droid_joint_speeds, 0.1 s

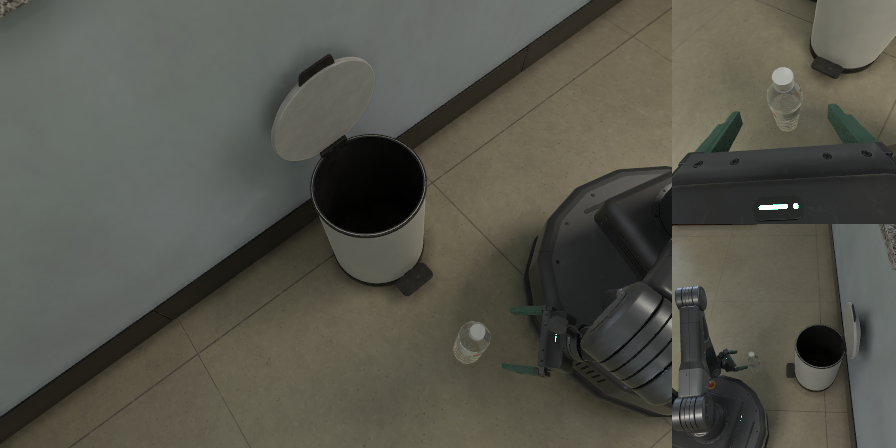R joints -111 77 122 -132 59 19, 18 381 260, 46 58 -68, 79 -62 1, 110. Torso joints 28. Camera -82 664 1332, 43 -4 -90, -38 -91 -14

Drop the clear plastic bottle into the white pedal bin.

[0.14, 0.06, -0.07, -0.20, -0.02, -0.04, 0.00, 0.000]
